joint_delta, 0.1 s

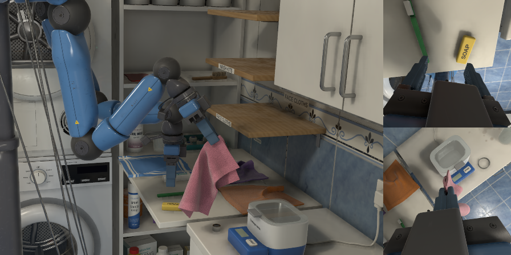R joints 32 2 140 1 -104 -1, 430 -428 293, 52 -30 -80, -50 -87 0, 4. L joints -50 24 76 0 -100 29, 400 -169 89, 0 0 -100, -36 -93 0, 74. Torso joints 804. Base. Camera -122 -1687 677, 35 90 -25, 94 -35 3

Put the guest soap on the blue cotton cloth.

R499500501498500502498 L487523461502518506500 B500500500
